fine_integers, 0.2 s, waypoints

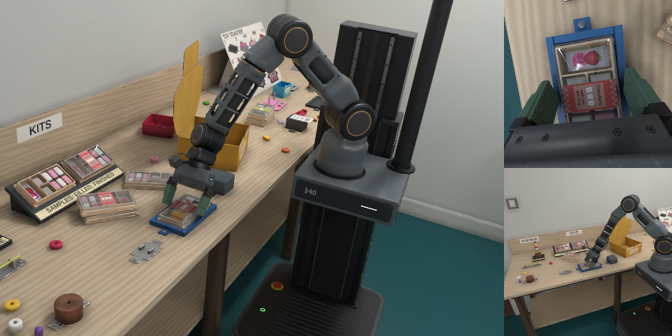R 440 -317 37, 57 -2 -82, -2 -100 1, 88. Base. Camera 1516 235 747, -85 -30 -43, -38 92 11
43982,-31739,3689,29826,-268,9356,8825,0,0,0

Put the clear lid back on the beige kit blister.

43938,-31723,4081,29838,-263,9344,8825,10,0,2
